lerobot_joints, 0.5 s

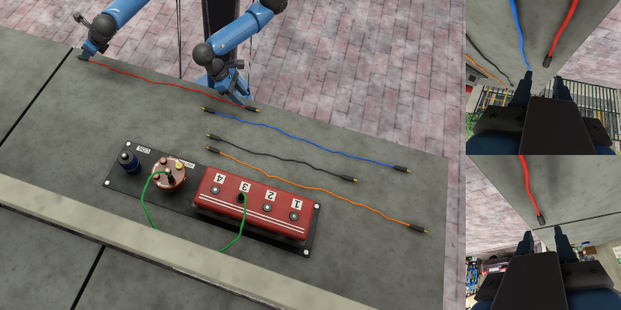R joints 16 -20 108 -39 -79 -98, 291 -420 77, -2 -63 -77, 100 -6 2, 40. L joints -31 -15 103 -36 -107 -64, 309 224 74, 3 65 -76, -100 1 -3, 40. Torso joints 787. Base. Camera 956 360 1007, -40 -10 -91, -30 95 3
{"right_j1.pos": 16.1, "right_j2.pos": -20.4, "right_j3.pos": 108.2, "right_j4.pos": -38.8, "right_j5.pos": -79.3, "right_j6.pos": -97.7, "right_grip.pos": 42, "left_j1.pos": -31.3, "left_j2.pos": -14.6, "left_j3.pos": 102.9, "left_j4.pos": -36.4, "left_j5.pos": -106.9, "left_j6.pos": -63.9, "left_grip.pos": 43, "t1.pos": 787.3, "forward.pos": 0.0, "left.pos": 0.0, "turn_left.pos": 0.0}

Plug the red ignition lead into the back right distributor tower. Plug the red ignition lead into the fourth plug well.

{"right_j1.pos": 17.9, "right_j2.pos": -20.9, "right_j3.pos": 105.8, "right_j4.pos": -41.7, "right_j5.pos": -75.5, "right_j6.pos": -98.6, "right_grip.pos": 42, "left_j1.pos": -33.4, "left_j2.pos": -14.4, "left_j3.pos": 100.7, "left_j4.pos": -36.8, "left_j5.pos": -107.3, "left_j6.pos": -62.8, "left_grip.pos": 43, "t1.pos": 787.2, "forward.pos": 0.0, "left.pos": 0.0, "turn_left.pos": 0.0}
